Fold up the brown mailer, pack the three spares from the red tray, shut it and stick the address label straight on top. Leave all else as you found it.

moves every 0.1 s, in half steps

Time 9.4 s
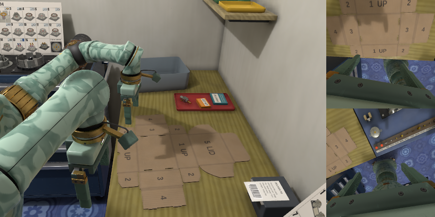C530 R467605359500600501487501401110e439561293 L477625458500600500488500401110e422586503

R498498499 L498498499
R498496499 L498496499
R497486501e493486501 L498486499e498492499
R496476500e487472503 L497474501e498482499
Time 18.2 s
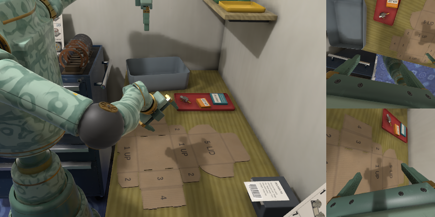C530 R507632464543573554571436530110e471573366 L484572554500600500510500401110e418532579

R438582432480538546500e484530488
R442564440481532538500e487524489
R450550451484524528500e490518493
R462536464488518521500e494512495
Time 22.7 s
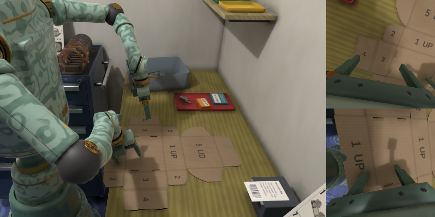C530 R475667447527592530594468513074e459594362 L489649503517598502513500401110e449561558

R494502499
hold
hold
R496502500
R491504500
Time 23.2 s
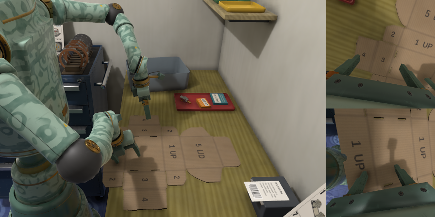C530 R474667447527592530594469512074e459593362 L489649503517598502513500401110e449560557

R477504497
R462504497
R463504498
R479506497
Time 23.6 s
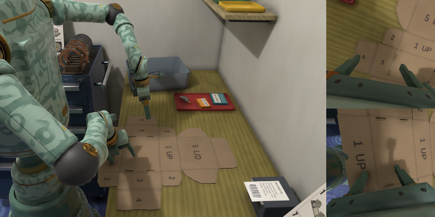C530 R469667447527592530594468513074e457595362 L489649503517598502513500401110e449560557

hold
hold
R506482496505508503505 L497522483500504500500
R509462495511514501500 L494548462500508500500
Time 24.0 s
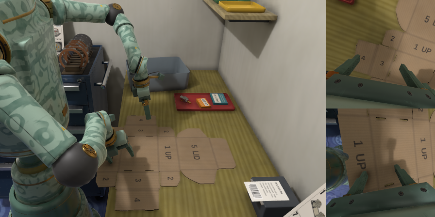C530 R468667446526592530594469512075e457595361 L489649503517598502513500401110e449562557

R477464493510512498500 L492572443500510500500
R435482492506506496500 L493582437498510499500
R413500495505502494500e463534489 L492576449498508499500
R421514497505500489506e461538494 L494560466498506499500
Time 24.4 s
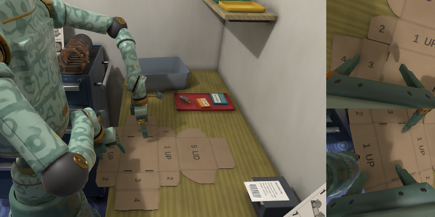C530 R460662445530589533594467503079e452598357 L488665492517599501506500400110e453573546

R464542500505498480500e462538501 L497540483
R510562503503498470500e466536510 L498526495
R530556502502500468500e474530512 L500516500
R530532502502500470496e481522511
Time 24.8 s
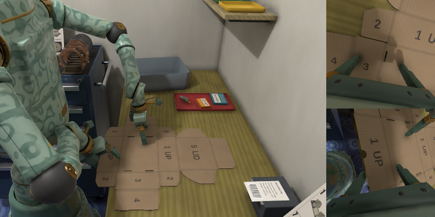C530 R456672445546581536586450503085e445606358 L487671489518598501504500400110e453577543

R520500501
R511474501499500497469
R504456500499500511500
R511446501500500522472
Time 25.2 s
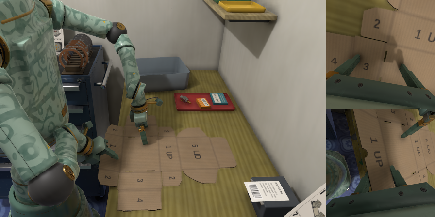C530 R458669445550579536584446503051e445605357 L487671489518598501505500400110e453577543

R517456502498500537500
R530472503497500547487
R534490503496500554500
R537502502496500554496
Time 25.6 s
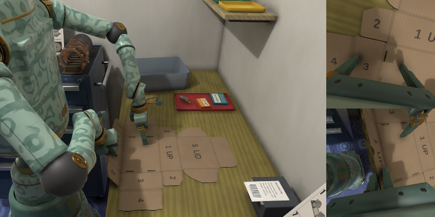C530 R461663445523591535597474504012e454595356 L488671489518598501505500400110e453577543

R532506502498500546500
R522512500498500537495
R511508501498502521491
R496510498499502511500e508494506
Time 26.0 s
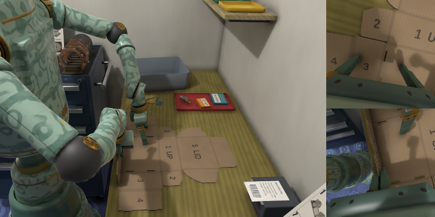C530 R467663446501594534600498504002e461588358 L487671489518598501505500400110e453577543

R494510499
hold
hold
L496490505497504501465
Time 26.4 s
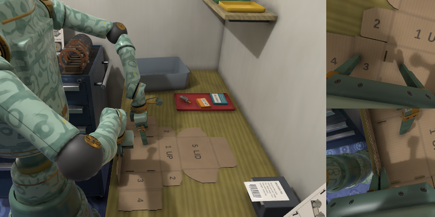C530 R467663446501594535600497504002e461588359 L487671489518598501505500400110e454577543

L492466512496506503460
L485454539489512508460e481458557
R491510500 L475460570481518515460
R484510505500508504500 L468468589480522519460
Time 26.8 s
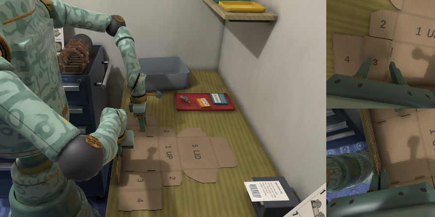C530 R467663446501594534600498504002e461588359 L485665494513599495499496400050e449570553

R472510511500516504500 L462474591479522521465
R463510517500522504500 L448480579479518516500
R458508522500524504500 L429486563480514513500
R458508522502522505500 L408492542487508509500
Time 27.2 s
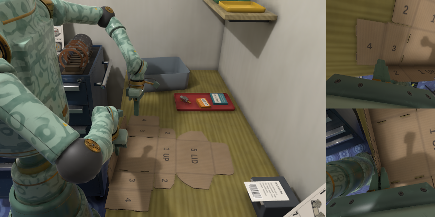C530 R461663449506594533600498490002e460592361 L474660513498598478485478403000e435566570

R466508519502518505500 L404496518491502505500
R479508512502512505500 L435500473495500502500
L476502435
L520506432
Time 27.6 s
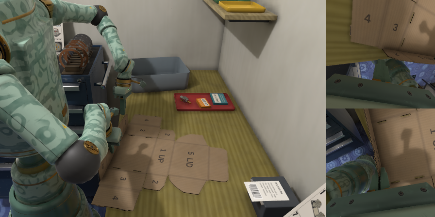C530 R457663451508594532598498482002e458595363 L460660509496596474485474405000e429566573

R496508500 L550508449e560508456
L566504457
L568500449
L551500432
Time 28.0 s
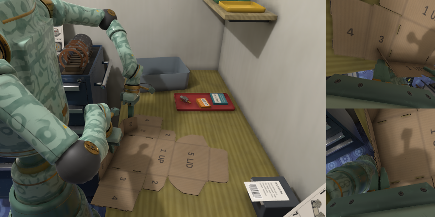C530 R457663451508594533598498481002e458595363 L472661499495596474485474405000e441568563

L530500421
L496498418
L468498424
L451500445
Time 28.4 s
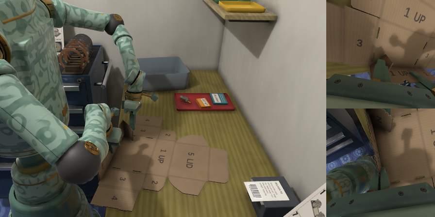C530 R457663451508594533598498481002e458595363 L474661484496597474485474405000e449571553

L452500465
L469498485
hold
hold
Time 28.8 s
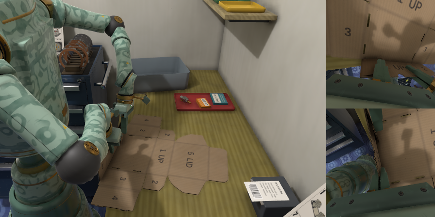C530 R457663451508594533598498482002e458595363 L466660478496596474485474405000e449572552

L503502504
L522504513490500502500
L541504529479500501500
L552498557473500496500
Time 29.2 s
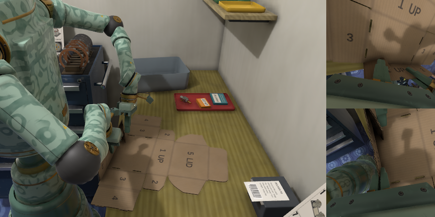C530 R457663451508594533598498482002e458595363 L470661480495594467485467407000e447573555

L555488578471500490516
L572480575472496484500
L589478559471492481524
L602476541473488482500
